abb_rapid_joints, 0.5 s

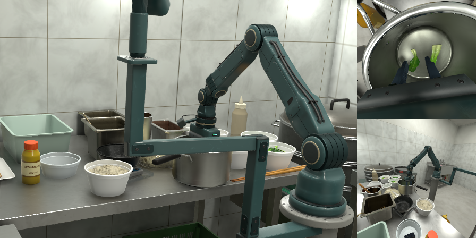R joints -1 45 93 -1 42 -91, 511 11 870, 0 2 -100, 100 4 0, 44. Camera -854 919 1409, 84 -50 -24, -49 -87 7
MoveAbsJ [-0.6,44.7,93.0,-1.4,42.3,-90.7], vmax, fine, tool0;
g_MoveTo 44.0;

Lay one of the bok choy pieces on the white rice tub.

MoveAbsJ [-0.9,50.2,93.2,-1.3,36.6,-89.7], vmax, fine, tool0;
